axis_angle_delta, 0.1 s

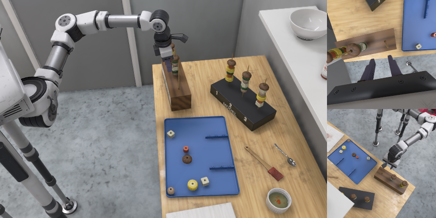R 790 11 221, 11 -3 -99, -38 -93 -1, 36. Base. Camera 277 -837 1044, 33 58 -74, 84 -54 -5

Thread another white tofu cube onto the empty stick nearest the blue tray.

position: -2.3 -5.0 -1.0; rotation: -0.36 -0.91 0.22 4.6
base: 0.0 0.0 0.0
